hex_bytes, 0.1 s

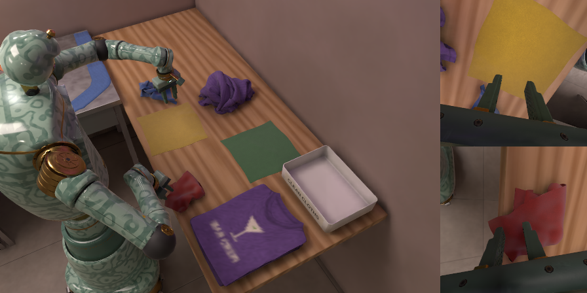R -239 1135 729, 30 91 29, 62 -42 66, 29. L -248 1021 1137, 0 100 0, -79 0 -61, 37. Base. Camera 1984, -3 77 64, 100 3 0

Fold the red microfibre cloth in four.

7F67B47CB7418127D6B0F800800800800800800AA0800800800
